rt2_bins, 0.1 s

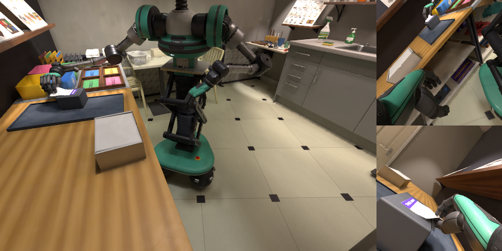R 492 -550 910, 56 42 -71, 57 43 70, 10, tips 15 39 125, 21 63 125, 4 65 125, -13 52 121, -27 54 109. L 320 180 865, 1 0 -100, -43 90 0, 57, tips 15 -11 125, 21 -83 125, 4 -83 125, -12 -84 122, -27 -83 111. Base. Camera 1075 406 1291, -78 -27 -57, -33 94 0

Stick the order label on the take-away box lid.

0 128 128 130 129 127 128 255 128 133 126 128 125 127 128 126 127 128 128 128 128 130 128 128 128 128 128 128 128 103 128 128 128 128 128 128 128 128 128 128 128 128 128 128 128 128 128 128
